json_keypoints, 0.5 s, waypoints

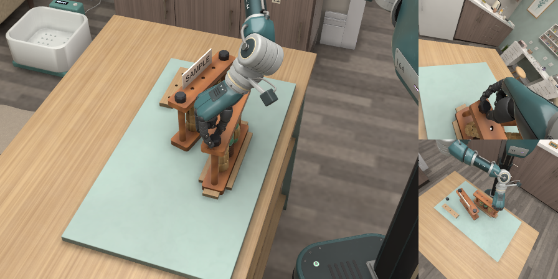R 497 -55 194, 0 0 -100, 100 10 0, 3, tips 0 34 125, 29 58 126, 7 45 69, -10 42 61, -22 41 56. Base. Camera 671 771 1064, -13 -68 -72, -98 20 0
{"arm": {"points": [497.4, -55.2, 313.8, 485.8, -56.2, 193.8, 508.3, -53.9, 193.8], "thumb": [0.1, 33.5, 124.5], "index": [29.3, 57.6, 125.9], "middle": [6.6, 44.5, 69.3], "ring": [-9.9, 42.4, 61.5], "little": [-21.7, 40.8, 56.0]}, "base": [0.0, 0.0, 0.000]}

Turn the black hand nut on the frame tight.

{"arm": {"points": [497.4, -55.4, 313.7, 487.1, -56.3, 193.8, 507.0, -54.3, 193.7], "thumb": [12.6, 36.4, 122.8], "index": [20.5, 52.1, 122.3], "middle": [6.6, 44.5, 68.5], "little": [-21.1, 40.8, 55.2]}}
